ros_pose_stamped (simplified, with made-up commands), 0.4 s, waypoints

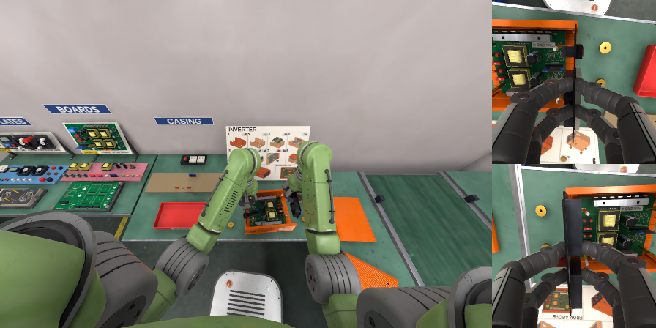R 445 -151 995, 0 0 -100, -20 98 0, 10, tips 18 -12 146, 18 14 146, -18 14 146, -18 -12 146. L 407 49 984, 0 0 -100, -20 98 0, 0, tips 18 5 145, 18 -6 146, -18 -5 146, -18 6 146. Base. Head 7 52. Camera 108 9 1608, 61 7 -79, 12 -99 0
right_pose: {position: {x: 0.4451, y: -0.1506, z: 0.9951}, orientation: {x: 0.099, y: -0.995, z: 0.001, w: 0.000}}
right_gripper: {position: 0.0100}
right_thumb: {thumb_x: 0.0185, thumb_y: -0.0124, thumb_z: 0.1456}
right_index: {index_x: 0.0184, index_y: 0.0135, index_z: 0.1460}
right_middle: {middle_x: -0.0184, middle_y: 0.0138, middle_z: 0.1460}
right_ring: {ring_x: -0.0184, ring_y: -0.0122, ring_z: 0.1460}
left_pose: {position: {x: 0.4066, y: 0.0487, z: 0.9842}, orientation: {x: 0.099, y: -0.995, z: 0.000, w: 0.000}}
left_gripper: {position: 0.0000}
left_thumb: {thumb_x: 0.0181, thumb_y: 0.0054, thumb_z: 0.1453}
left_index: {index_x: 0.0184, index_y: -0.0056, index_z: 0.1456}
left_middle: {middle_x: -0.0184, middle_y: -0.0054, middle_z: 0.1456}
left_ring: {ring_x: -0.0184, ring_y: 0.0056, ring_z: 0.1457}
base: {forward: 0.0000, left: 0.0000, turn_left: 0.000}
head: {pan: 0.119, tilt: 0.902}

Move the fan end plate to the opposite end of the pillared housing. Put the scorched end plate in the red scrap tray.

right_pose: {position: {x: 0.4529, y: -0.1010, z: 0.9958}, orientation: {x: 0.099, y: -0.995, z: 0.001, w: 0.000}}
right_gripper: {position: 0.0001}
right_thumb: {thumb_x: 0.0185, thumb_y: 0.0173, thumb_z: 0.1274}
right_index: {index_x: 0.0184, index_y: -0.0284, index_z: 0.1161}
right_middle: {middle_x: -0.0184, middle_y: -0.0297, middle_z: 0.1155}
right_ring: {ring_x: -0.0184, ring_y: 0.0298, ring_z: 0.1159}
left_pose: {position: {x: 0.4375, y: 0.1351, z: 0.9851}, orientation: {x: -0.120, y: -0.993, z: 0.000, w: 0.001}}
left_gripper: {position: 0.0006}
left_thumb: {thumb_x: 0.0181, thumb_y: -0.0223, thumb_z: 0.1265}
left_index: {index_x: 0.0184, index_y: 0.0341, index_z: 0.1142}
left_middle: {middle_x: -0.0184, middle_y: 0.0337, middle_z: 0.1146}
left_ring: {ring_x: -0.0184, ring_y: -0.0336, ring_z: 0.1136}
base: {forward: -0.0001, left: -0.0001, turn_left: 0.000}
